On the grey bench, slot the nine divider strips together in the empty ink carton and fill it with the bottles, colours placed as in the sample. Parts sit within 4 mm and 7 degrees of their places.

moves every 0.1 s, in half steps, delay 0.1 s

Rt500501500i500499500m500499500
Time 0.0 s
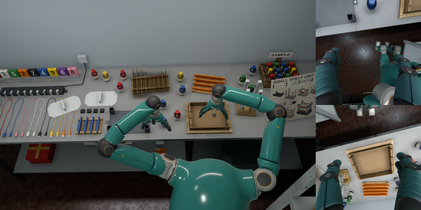C555 R566832460499600500402499519126t500425646i512574647m488574647e634788432 L485825438499600500598501481126t500575645i512426647m488426647e430782391

Rt500509500i500491500m500491500
R500498500t500512500i500488500m500488500
Rt500511500i500489500m500489500
Rt500508499i500490499m500490499
Rt500507500i500489500m500489500
Rt500506500i500489500m500489500
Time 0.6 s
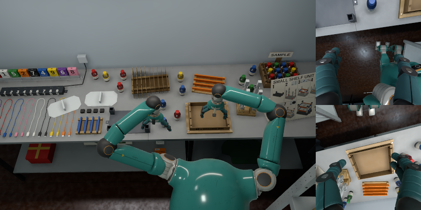C555 R566832460499600500402499519105t500438646i512560647m488560647e634788432 L485825438499600500598501481126t500575645i512426647m488426647e430782391

Rt500506500i500488500m500488500
Rt500507500i500489500m500489500
Rt500507500i500489500m500489500 B501503500
Rt500508500i500488500m500488500 B501506499
Rt500509500i500488500m500488500 B502508499
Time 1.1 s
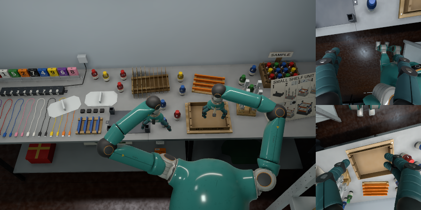C555 R566832460499600501402499519079t500448646i512544647m488544647e634788433 L485825438499600500598501481126t500575645i512426647m488426647e430782391

Rt500509500i500488500m500488500 B502511499
Rt500509500i500488500m500488500 B503514499
Rt500509500i500488500m500488500 B504516499
Rt500512500i500487500m500487500 B504519498
Rt500512500i500487500m500487500 B505521498
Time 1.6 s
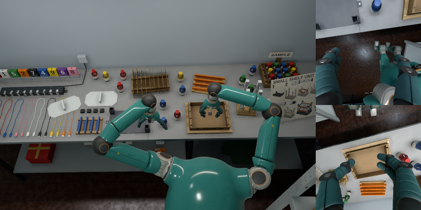C555 R560832463499600501402499520049t500460646i512527647m488527647e628788435 L479825441499600500598501480126t500575645i512426647m488426647e424782394

Rt500512500i500492500m500492500 B505523498
Rt500513500i500494500m500494500 B506526498
Rt500513500i500496500m500496500 B506528497
Ri500499500m500499500 B507530497
Rt500508497i500492497m500492497 B507531497
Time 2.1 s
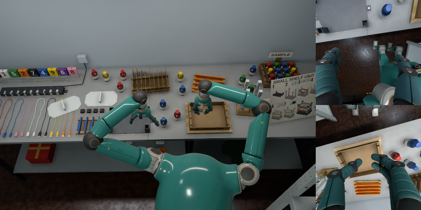C555 R548832468499600500402499521018t500479646i512514647m488514647e616788440 L467825448499600500598501479126t500575645i512426647m488426647e412782401

Rt500504500i500499500m500499500 B508533497
Rt500507497i500494498m500494498 B508534497
Rt500512495i500491497m500491497 B508536496
Rt500500501i500502501m500502501 B508537496
B508537496
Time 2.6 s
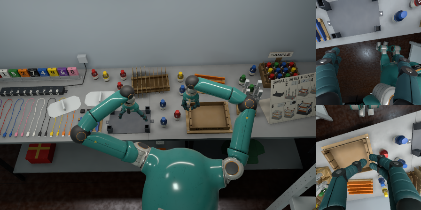C555 R532832476499600500402499522001t500490643i512508645m488508645e600788447 L451825457499600500598501478126t500575645i512426647m488426647e395782411

Ri500507502m500507502 B509538497
B509539497
B509539496
B509539496
B509539496
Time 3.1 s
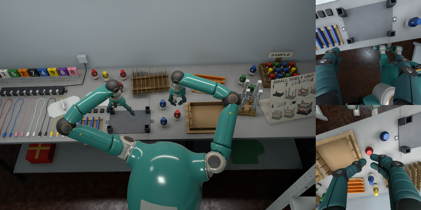C555 R514832486499600500403499523008t500487646i512512646m488512646e581788455 L433825467499600500597501477126t500575645i512426647m488426647e376782422

B508538497
B508537497
B509537496
B509536496
B508535497
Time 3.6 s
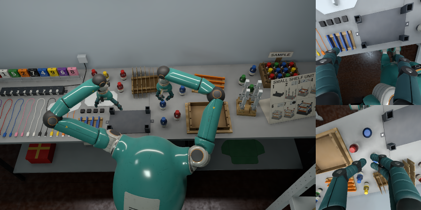C555 R496832495499600501403499525008t500487646i512512646m488512646e563788464 L414825478499600500597501475126t500575645i512426647m488426647e357782433

B507534497
B507532497
B507530497
B506528497
B506527497
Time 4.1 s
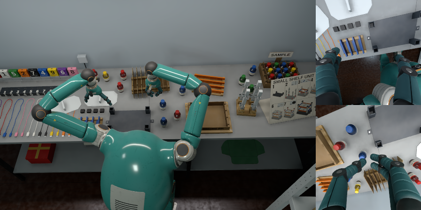C555 R481832503499600501403499526008t500487646i512512646m488512646e547788471 L399825487499600500597501474126t500575645i512426647m488426647e341782443

B506525498
B505522498
B504519498
B504517498
B503515499
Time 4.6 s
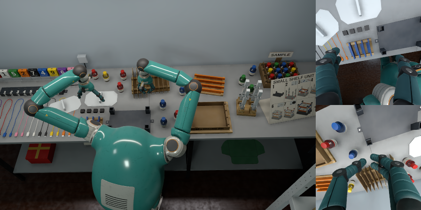C555 R470832510499600500404499527008t500487646i512512646m488512646e536788477 L388825494499600500596501473126t500575645i512426647m488426647e329782451

B503512499
B502510499
B502507499
B501504500
hold
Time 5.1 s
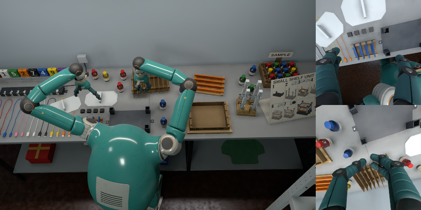C555 R464832513499600500404499527008t500487646i512512646m488512646e530788480 L382825497499600500596501473126t500575645i512426647m488426647e324782454

hold
R492510512500496500500
R479522527500492500500
R467536543500488502500
R461544555500484504500
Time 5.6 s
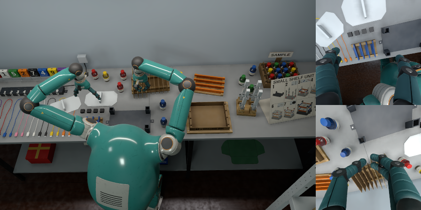C555 R462834515499600500403499524008t500487646i512512646m488512646e527790482 L382825497499600500596501473126t500575645i512426647m488426647e323782454

R456548561500480504500
R452550563502478502500
R452552563502478502500
R452552563502478504500e431532518
R459548555502482504500
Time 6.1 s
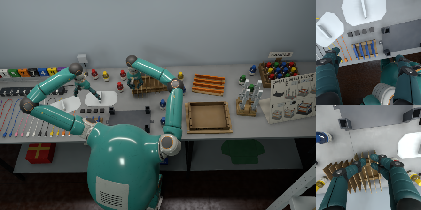C555 R450848532497600499400497506008t500487646i512512646m488512646e511800489 L382825497499600500596501473126t500575645i512426647m488426647e323782454

R467542545502486502500
R477534531502490502500
R488524518502494500500
R496512506502496500500
hold
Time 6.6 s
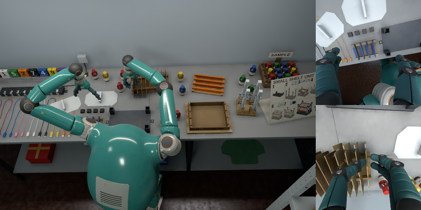C555 R442858543495600499400495493008t500487646i512512646m488512646e498807492 L382825497499600500596501473126t500575645i512426647m488426647e323782454

hold
hold
hold
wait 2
R504510506
R508524510500502502500
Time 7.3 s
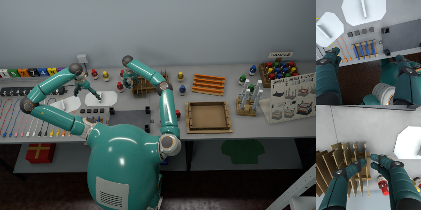C555 R441859543495600500400495492008t500487646i512512646m488512646e498808492 L382825497499600500596501473126t500575645i512426647m488426647e323782454

R506534508
R504538504
R500532500
R500526498
hold
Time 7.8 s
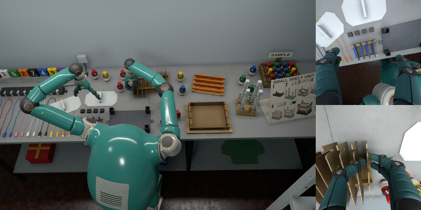C555 R442868544494600500400494493008t500487646i512512646m488512646e499812493 L382825497499600500596501473126t500575645i512426647m488426647e323782454

R502504500
hold
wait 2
Rt500506500i500495500m500495500
hold
hold
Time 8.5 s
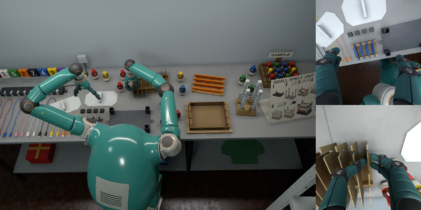C555 R443869544494600500400494493007t500487646i512512647m488512647e500813493 L382825497499600500596501473126t500575645i512426647m488426647e323782454

Rt500505500i500495500m500495500
Rt500504498i500498499m500498499
Rt500508496i500494497m500494497
Rt500513493i500491495m500491495
Rt500513493i500490495m500490495
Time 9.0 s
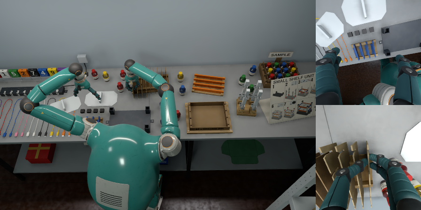C555 R443869544494600500400494493000t500492646i512508647m488508647e500813493 L382825497499600500596501473126t500575645i512426647m488426647e323782454

R500488500i500490496m500490496
R498466500
R502440500e494462494
R506418498
R518406490500506500500
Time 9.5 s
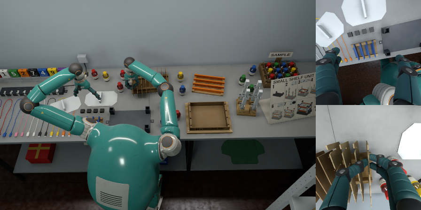C555 R443862544494600500400494493000t500493645i512508646m488508646e499809492 L382825497499600500596501473126t500575645i512426647m488426647e323782454

R535410481500518500500
R551414475500528500500
R563430468500532498500e565452480
R569442464500536498500
R571452464500536500500
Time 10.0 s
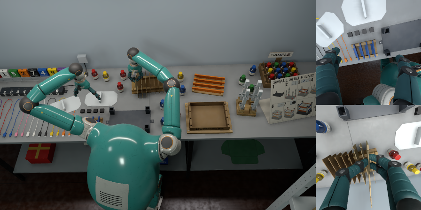C555 R454838539494600502401494512000t500493645i512508646m488508646e510796488 L382825497499600500596501473126t500575645i512426647m488426647e323782454

R571458464498536500500
R571468464498536498500
R571476464500536498500e567478466
R571482462500536500500e567480462
R571486464498536500500e565490462
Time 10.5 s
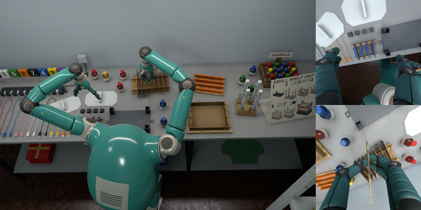C555 R474828529496600504411495545000t500493645i512508646m488508646e531789480 L382825497499600500596501473126t500575645i512426647m488426647e323782454

R571492464498536498500e563494460
R571498464500536498500e561494456
R571504464500536498500
R571508464500536498500
R571514464500534500500
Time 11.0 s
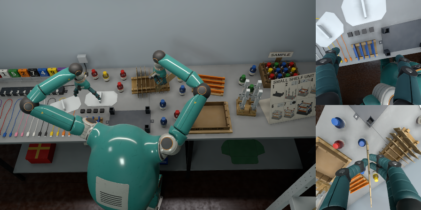C555 R494826518498600505432495573000t500493645i512508646m488508646e549787468 L382825497499600500596501473126t500575645i512426647m488426647e323782454

R571518464500534500500
R571522464500536498500
R571528464500536498500e548508441
R571532464500536498500
R571536462500536500500
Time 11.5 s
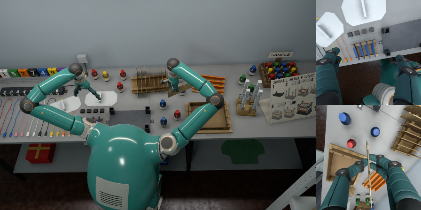C555 R514832508501600506461495592000t500493645i512508646m488508646e564790453 L382825497499600500596501473126t500575645i512426647m488426647e323782454

R573542462500536500500
R569548464500534498500
R561554468500530498500
R543552477500524500500
R522542489500516500500
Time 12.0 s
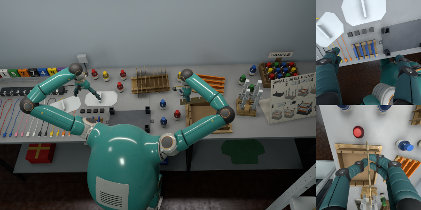C555 R533844499503600506493494600000t500493645i512508646m488508646e575797436 L382825497499600500596501473126t500575645i512426647m488426647e323782454

R508526496500510498500
hold
hold
hold
hold
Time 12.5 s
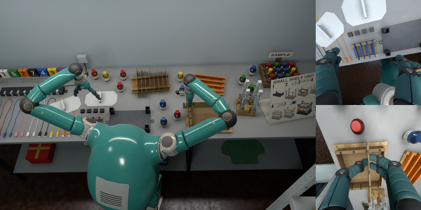C555 R536850497504600506501494600000t500493645i512508646m488508646e577799433 L382825497499600500596501473126t500575645i512426647m488426647e323782454

R500500502
hold
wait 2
R514502498
R530506497502500500500
R538508495504500500500
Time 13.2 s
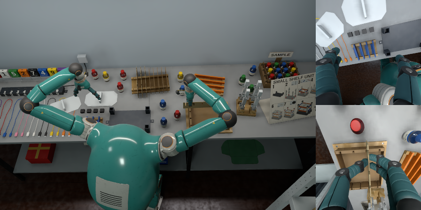C555 R537851497504600506501494600000t500493645i512508646m488508646e577799433 L382825497499600500596501473126t500575645i512426647m488426647e323782454

R538508495504500500500
R534514497
R526522499502500498500
R516528498
R506528498
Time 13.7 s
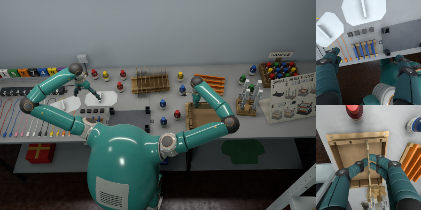C555 R546854496504600508501492600000t500493645i512508646m488508646e579801426 L382825497499600500596501473126t500575645i512426647m488426647e323782454

R500524500
R498518500
R496510500e500496498
R494506500e498492500
R496508500502500502500
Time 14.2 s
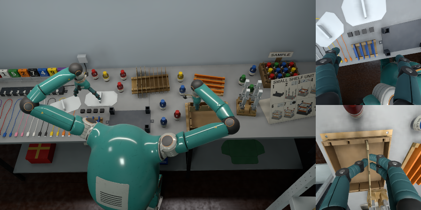C555 R547860496505600509501491600000t500493645i512508646m488508646e579802426 L382825497499600500596501473126t500575645i512426647m488426647e323782454

R500512500
R502518500500500504500
R504520500500500504500
R504514500500500504500
hold
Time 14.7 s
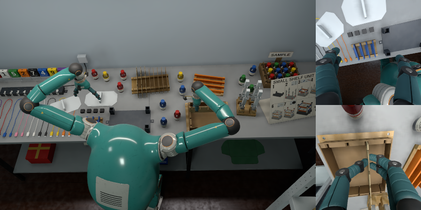C555 R547864496502600509501491600000t500493645i512508646m488508646e580802425 L382825497499600500596501473126t500575645i512426647m488426647e323782454

hold
hold
Rt500511495m500489495
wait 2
R500510500
R500520500
R500522500500500502500
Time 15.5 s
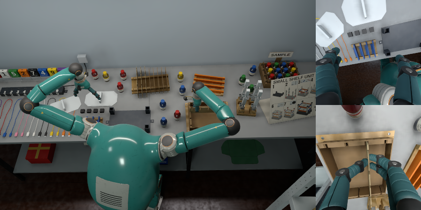C555 R547865496501600509501491600000t500493645i512508646m488508646e580803425 L382825497499600500596501473126t500575645i512426647m488426647e323782454

R500520500
R502516500
R500512500
R500508500
hold
